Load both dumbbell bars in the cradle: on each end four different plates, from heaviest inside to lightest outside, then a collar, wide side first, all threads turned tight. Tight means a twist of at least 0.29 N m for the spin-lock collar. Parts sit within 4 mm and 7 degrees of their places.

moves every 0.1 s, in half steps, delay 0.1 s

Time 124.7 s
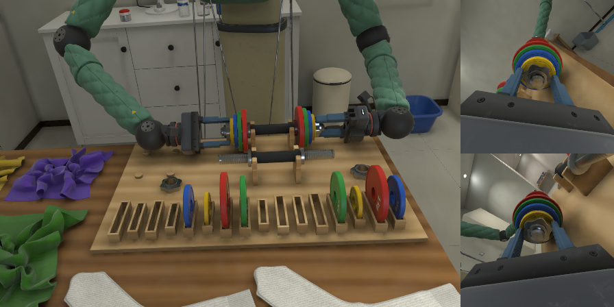C533 R491635490600500498499568427055e361591583 L549635490400500502501590543055e622616612

hold
R499498503504500500525 L501496502496498500525
hold
hold
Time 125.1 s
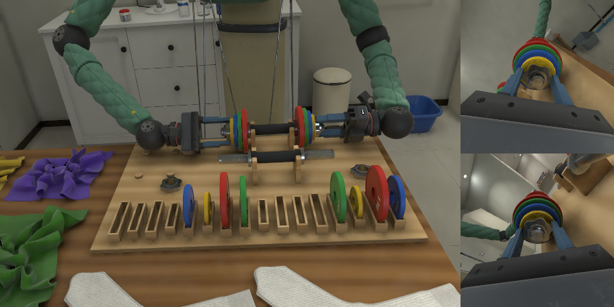C533 R491635490600500498499568427059e361591582 L549635490400500502501590543057e622616613

hold
R499496503493500499500 L496496502506500499500
R499496503454500501500 L496496502546500499500
R499494503412500500500 L499494503588500500500
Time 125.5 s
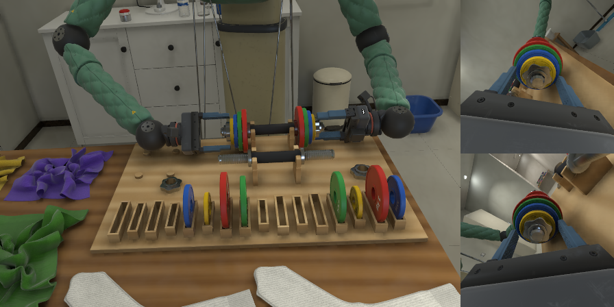C533 R491635490600500498499566425080e361592584 L549635489400500501501589546080e624615612

R499494503390500500500e530542532 L502494504610500500500e565462473
R499494503384500501500 L499494503607500499500
R498494501384500501500 L499496503569500498500
R496496502393500501500 L499496503527500500500
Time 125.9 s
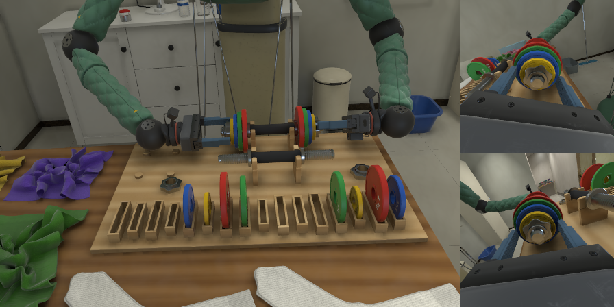C533 R491634490600500498498492400080e367601592 L549635490400500502502535594080e636608608

R484490504435500500500e514516518 L512490501
R470486502472500499500e490496507 L525484501
R458484501494500501500e479486502 L538482503497502499500
R457480504497498504496e474482498 L542478503495504496495
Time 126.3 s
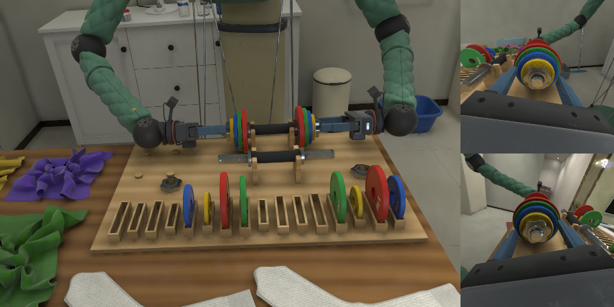C533 R488633490600500498499454411080e368602595 L552633489400500502501530595080e637607609

R469468505493492513500 L531462504492508488500
R484456504488488520491 L513444504485514480491
R497446504486484525500 L503432505481518476500
R496448502485482528496 L501428506480520474496
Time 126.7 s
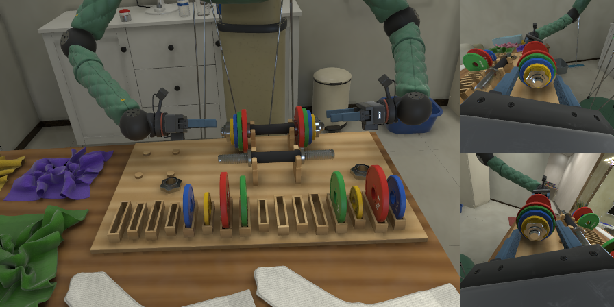C533 R482626491599511504509448415071e358593590 L558624490401511509512537592071e648598604

R500454491483482529500 L502428508479520473500
R501464479482482530496 L501426506479520473496
R505476466483482529500 L502428504479520473500
R505488453483482529496 L504432498479520473496
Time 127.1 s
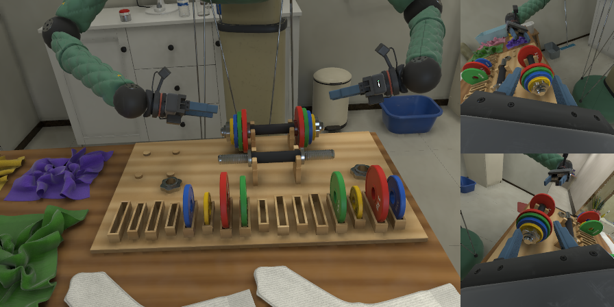C533 R482618488594532514531443424063e354580576 L559610491407532519533546582063e660585595

R506496443482482530500 L505450484479520473500
R507498440482482530496 L505472466482520473496
R507500440482484530500e536446409 L507494447482520473500
R505502439483484529496 L509510435479520473496
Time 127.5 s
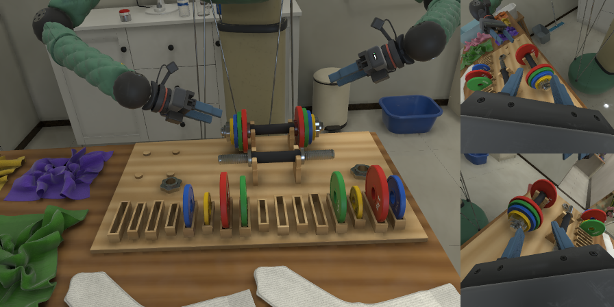C533 R484618475582553520553443437055e359570559 L560602485419553526554548569055e666575579

R504498437482482530500 L508516428479520473500
R507498440482482530496 L508516428479520473496
R506496438482484530500 L510516427479520473500
R504496437482484530495 L509516426478520471495
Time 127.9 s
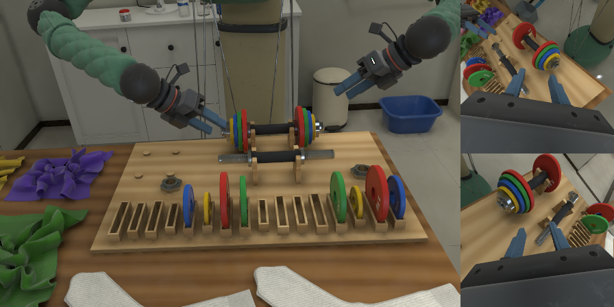C533 R485619461566572522571449451047e368559543 L562606469435571528572545552047e663570560

R504496437482482530500 L509516426479520473500
R505498439482482530496 L508514424477518473496
R505496436482484530500 L510516423477518473500
R504496437482484530496 L511516425479520473496
